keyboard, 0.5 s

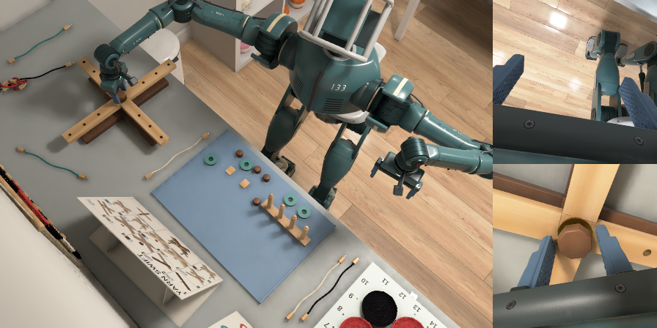R -401 1468 1003, 0 100 0, -28 0 -96, 48. L 472 1340 610, 0 100 1, -82 0 57, 110. Base. Camera 2370, 3 89 45, 100 -3 0

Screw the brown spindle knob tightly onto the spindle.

R> a1 q60
